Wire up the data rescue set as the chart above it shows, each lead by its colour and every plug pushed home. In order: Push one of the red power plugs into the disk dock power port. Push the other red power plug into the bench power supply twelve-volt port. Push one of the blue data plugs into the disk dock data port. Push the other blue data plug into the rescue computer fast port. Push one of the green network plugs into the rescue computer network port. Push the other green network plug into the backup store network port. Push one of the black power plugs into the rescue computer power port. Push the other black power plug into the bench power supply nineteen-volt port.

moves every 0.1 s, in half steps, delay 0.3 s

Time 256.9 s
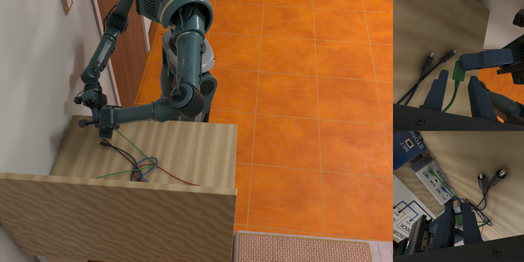C550 R401816519520540411527585545012e410786641 L405816520470580551512450586031e488737476

hold
L502498500500500500469
hold
L500500500
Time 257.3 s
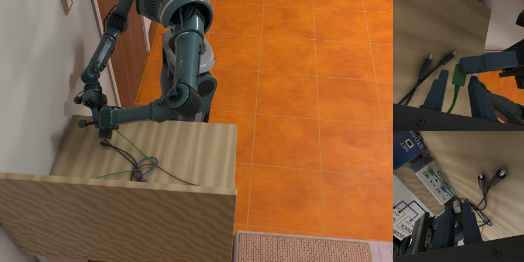C550 R401816519520540411527585545012e410786640 L405817520470580551512450586031e486737476

hold
hold
hold
hold
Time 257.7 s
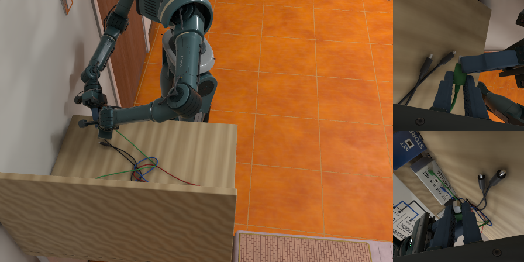C550 R401816519520540411527585545012e410786641 L405817520470581551512450586016e486737476

hold
R500500498500500500517
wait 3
R498496514
R493486534
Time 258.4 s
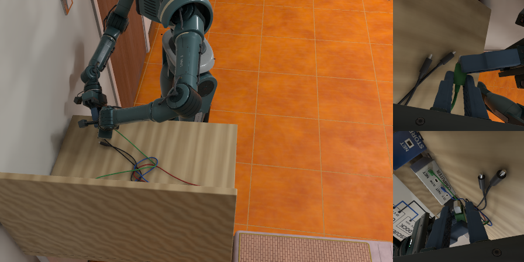C550 R401816519521540411527585545026e410786640 L405817520470580551512450586016e486737476

R495480546506504498500
R505478546520510494500
R517482532534516493500 L492500492498492500500
R528492510544520495500 L480502478494478502500
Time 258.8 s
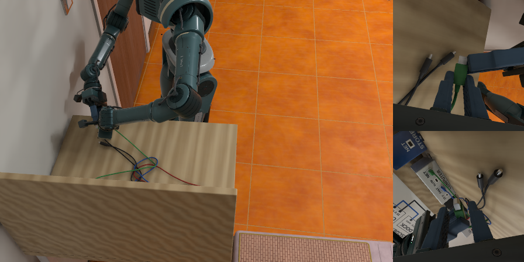C550 R400815522520540411527585545029e410787644 L405817520470580551512450586016e486737476

R534498497552522495500 L469504459488462504500
R534498493554522495500 L459506447482448506500
R534498495554520497500 L455504441480442504500
R534498497552516499500e489462416 L453502441480440504500
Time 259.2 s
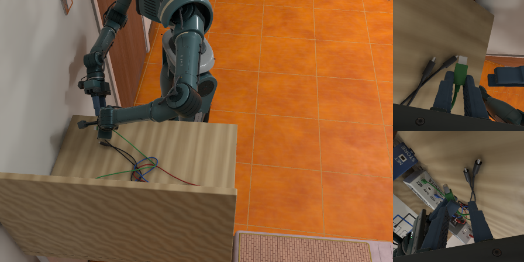C550 R405812529512563423537569562029e410786644 L402818517464582545503453588016e487736476

R530496499546512499500e475452426 L453502437480440502500
R522498500534508501500e473454444 L455502435478438500500
R514498500522504500500e483468466 L457502435478438498500
Re492484484 L459502435480438496500
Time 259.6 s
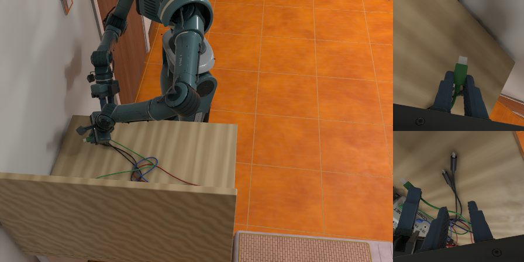C550 R411811528504585448547544577029e409782630 L394819506451585519471464589016e485736476

L463504437480438492500e442536523
L465504437480438490500e431534529
L467504439482440488500e423524533
L467502439484440486500
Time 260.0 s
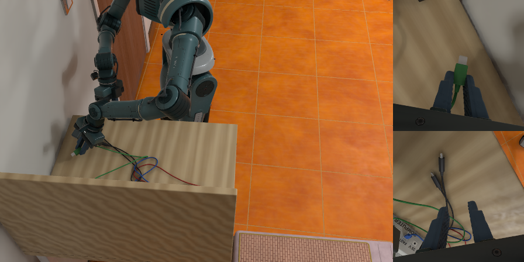C550 R414811528502593464550530581029e406775622 L385819493452586484434477571016e476741478

L469508439486442486500
L473516440488450486500
L481524444492464490500
L491530456498482494500
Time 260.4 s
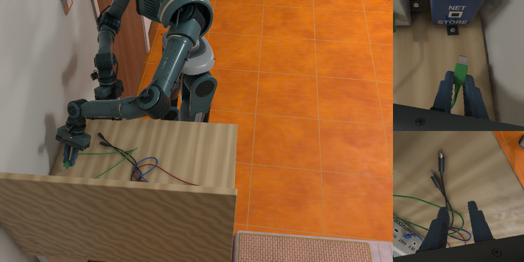C550 R414811528502593464550530581029e406775622 L377820479474585455407491536016e460747485

R502500500 L498526472
L500514488500500500500
hold
hold
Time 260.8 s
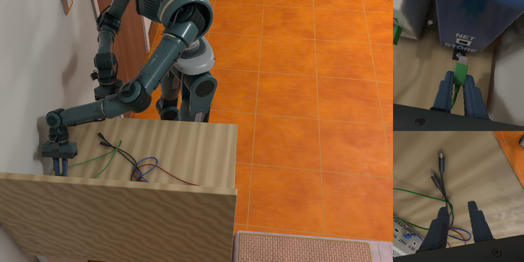C550 R414811528502593464550530581029e406775622 L372825467494584446400500510016e446751495

hold
hold
L500500498
L500500488
